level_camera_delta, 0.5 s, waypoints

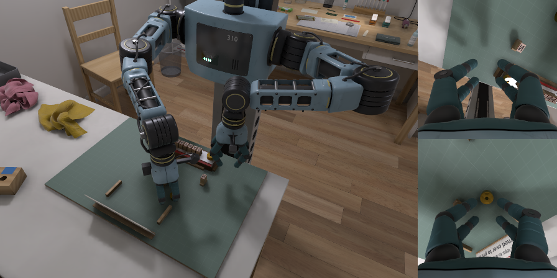R -95 616 467, 0 100 0, 29 0 -96, 32, tips 19 -24 131, 19 24 131, -19 24 131, -19 -24 131. L 78 572 559, 0 100 0, -100 0 6, 32, tips 19 24 131, 19 -24 131, -19 -24 131, -19 24 131. Base. Camera 659, 2 66 75, 100 -4 0

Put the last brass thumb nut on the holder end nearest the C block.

R501519501500500500486t500508501i500493500m500494500r500506500 L500500500500500500499t500500500i500500500m500500500r500500500 B500500500
